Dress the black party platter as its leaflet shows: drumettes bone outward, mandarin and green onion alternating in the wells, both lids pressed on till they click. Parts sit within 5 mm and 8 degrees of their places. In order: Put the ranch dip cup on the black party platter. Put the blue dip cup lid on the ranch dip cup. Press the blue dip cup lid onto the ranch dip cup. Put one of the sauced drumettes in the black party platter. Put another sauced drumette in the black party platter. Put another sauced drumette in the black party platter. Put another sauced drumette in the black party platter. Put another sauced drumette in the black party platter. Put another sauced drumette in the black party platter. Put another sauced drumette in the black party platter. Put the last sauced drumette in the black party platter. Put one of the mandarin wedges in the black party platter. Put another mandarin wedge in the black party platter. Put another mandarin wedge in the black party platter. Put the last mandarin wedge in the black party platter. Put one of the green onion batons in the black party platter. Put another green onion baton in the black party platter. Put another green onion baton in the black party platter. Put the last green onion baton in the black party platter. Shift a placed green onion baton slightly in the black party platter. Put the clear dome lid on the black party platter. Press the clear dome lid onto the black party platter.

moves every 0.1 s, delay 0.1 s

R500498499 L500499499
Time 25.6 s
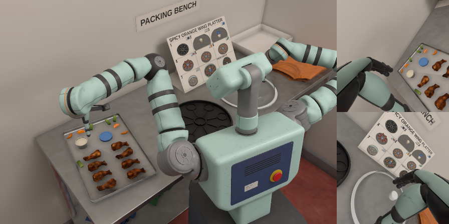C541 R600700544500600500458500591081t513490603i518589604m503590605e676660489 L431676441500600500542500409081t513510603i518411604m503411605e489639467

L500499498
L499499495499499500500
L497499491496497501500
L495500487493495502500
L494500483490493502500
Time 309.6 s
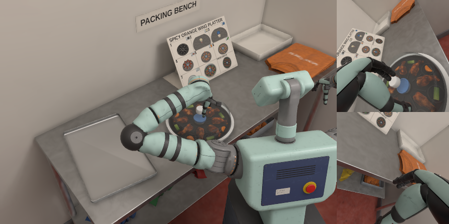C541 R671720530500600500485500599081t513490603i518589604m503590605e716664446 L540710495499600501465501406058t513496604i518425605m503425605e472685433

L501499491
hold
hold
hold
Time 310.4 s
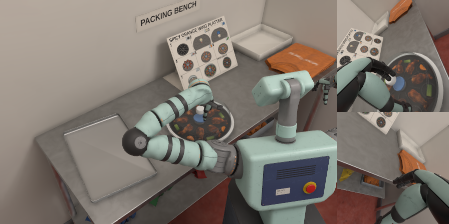C541 R671720530500600500485500599081t513490603i518589604m503590605e716664446 L540710492500600500465500406058t513496604i518425605m503425605e475681424

hold
hold
hold
hold
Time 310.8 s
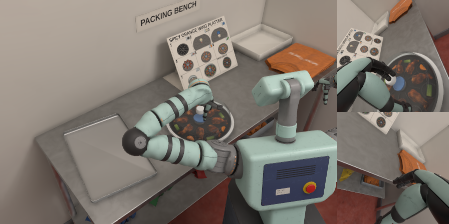C541 R671720530500600500485500599081t513490603i518589604m503590605e716664446 L540710492500600500465500406058t513496604i518425605m503425605e475681424

hold
hold
hold
hold
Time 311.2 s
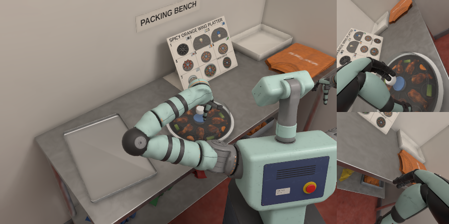C541 R671720530500600500485500599081t513490603i518589604m503590605e716664446 L540710492500600500465500406058t513496604i518425605m503425605e475681424

done
